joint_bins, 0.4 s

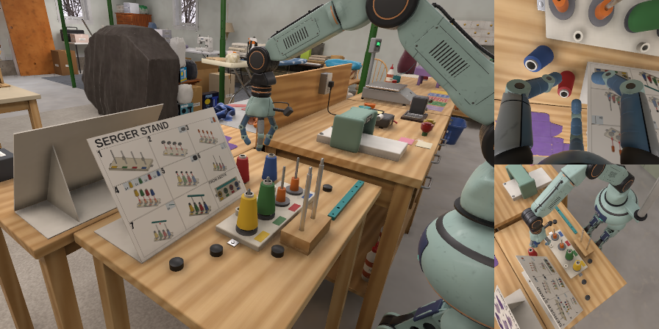R joints -6 37 77 -1 60 -66, 575 57 171, -1 0 -100, 31 95 0, 51, tips 0 -33 146, 29 17 146, -29 17 146. Torso joints 279. Camera 38 811 505, 55 -73 -41, -78 -62 5

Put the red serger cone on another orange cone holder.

135 170 61 130 152 114 93 128 128 128 128 128 128 128 128 128 128
